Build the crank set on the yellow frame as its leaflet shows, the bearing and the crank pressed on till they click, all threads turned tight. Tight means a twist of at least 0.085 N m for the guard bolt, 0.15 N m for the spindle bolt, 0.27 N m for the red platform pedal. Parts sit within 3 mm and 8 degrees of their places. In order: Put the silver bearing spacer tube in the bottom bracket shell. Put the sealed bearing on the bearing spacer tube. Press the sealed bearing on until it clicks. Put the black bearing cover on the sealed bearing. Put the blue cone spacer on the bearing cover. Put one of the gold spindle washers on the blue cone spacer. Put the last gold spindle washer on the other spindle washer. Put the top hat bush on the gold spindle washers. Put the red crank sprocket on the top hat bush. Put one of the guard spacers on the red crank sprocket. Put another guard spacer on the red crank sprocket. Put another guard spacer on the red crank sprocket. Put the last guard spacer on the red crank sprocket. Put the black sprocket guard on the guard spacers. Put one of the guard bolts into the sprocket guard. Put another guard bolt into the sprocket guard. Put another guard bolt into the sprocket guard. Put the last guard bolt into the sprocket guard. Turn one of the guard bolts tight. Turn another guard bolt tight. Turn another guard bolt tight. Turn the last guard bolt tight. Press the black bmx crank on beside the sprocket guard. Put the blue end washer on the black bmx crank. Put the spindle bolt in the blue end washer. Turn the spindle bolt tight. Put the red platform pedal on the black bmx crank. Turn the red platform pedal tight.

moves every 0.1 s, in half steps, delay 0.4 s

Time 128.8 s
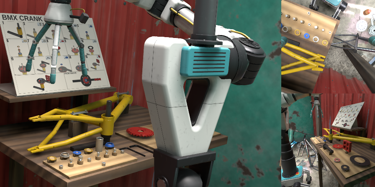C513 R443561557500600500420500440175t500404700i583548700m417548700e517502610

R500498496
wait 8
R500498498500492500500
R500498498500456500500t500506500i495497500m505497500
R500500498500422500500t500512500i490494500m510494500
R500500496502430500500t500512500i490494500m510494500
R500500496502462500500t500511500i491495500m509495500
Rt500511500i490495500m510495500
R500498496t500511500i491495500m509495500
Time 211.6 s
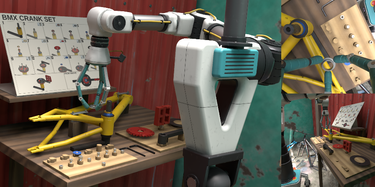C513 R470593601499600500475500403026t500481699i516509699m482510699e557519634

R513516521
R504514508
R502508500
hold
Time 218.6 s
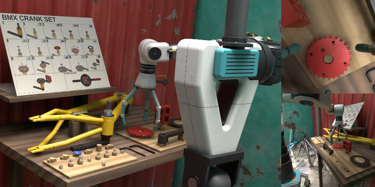C513 R512622651500600500479500402123t500432699i559534700m441534700e603536640

R500508496
R500504496
hold
hold
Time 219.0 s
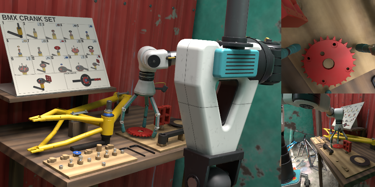C513 R512627651500600500479500402123t500432699i559534700m441534700e602539640

hold
Rt500506501i495496501m505497501
hold
Rt500506500i495497500m505497500
Rt500504500i497498500m504498500
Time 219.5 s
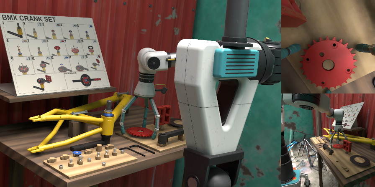C513 R512628651500600500479500402123t500432699i559534700m441534700e602539640

Rt500504500i497499500m503498500
Rt500504500i497499500m503498500
Rt500504500
Rt500504500i497498500m503498500
Rt500505500i497497500m504498500
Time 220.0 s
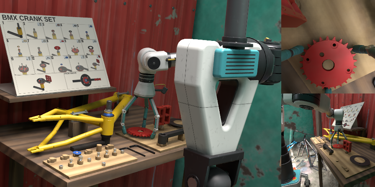C513 R512628651500600500479500402108t500440700i553530701m447531700e602539640

Rm504497500
Rt500505500i497496500
Ri496496500m504496500
hold
R500496498
R500492498
R500488498
R500480498
R500472496
R498456494
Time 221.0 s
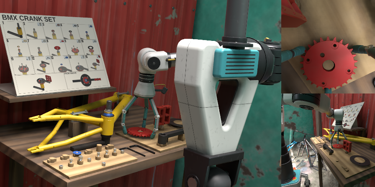C513 R512628651500600500479500402105t500442700i552530700m448530700e602539640

R494438492e502472500
R483414483e494460500
R472400471e482454501
R460394460
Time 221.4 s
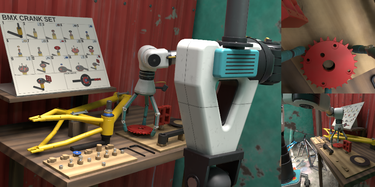C513 R512624651500600500479500402105t500442700i552530700m448530700e603537640

R451398451
R443406443
R436414435
R428424430e430462496
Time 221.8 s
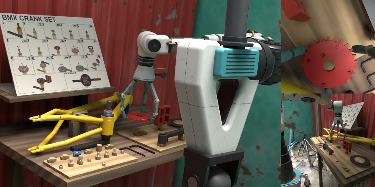C513 R508608647500600501479500402105t500442700i552530700m448530700e600530640

R424434426e421464492
R420454422e415468489
R422472422498498500500e417478486
R439496439
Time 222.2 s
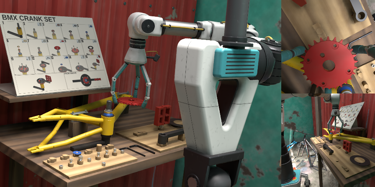C513 R499594638500600501479501402105t500442700i552529700m448530700e592524640

R460512458
R481520479
R493518490
hold
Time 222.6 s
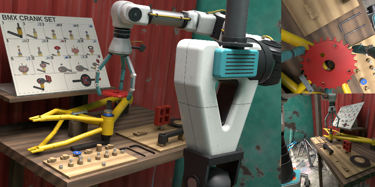C513 R484587625500600500479500402105t500442700i552529700m448530700e576518638

hold
hold
hold
R500502498502498500500
